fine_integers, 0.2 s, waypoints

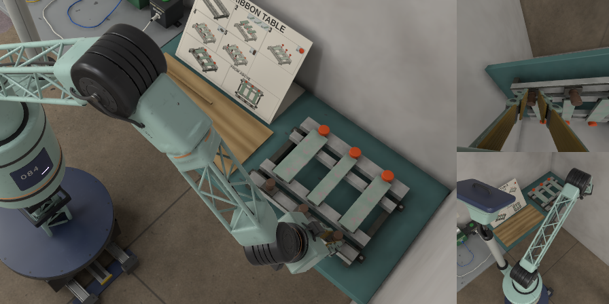R 943 372 91, 21 62 -76, -95 32 0, 29. Base. Camera 1019 -207 1349, -31 41 -86, 75 66 5
94252,37225,9070,-14675,20316,5428,2888,0,0,0

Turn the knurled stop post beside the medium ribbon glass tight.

95428,37909,8970,-14759,20374,5467,2883,-31,-1,8
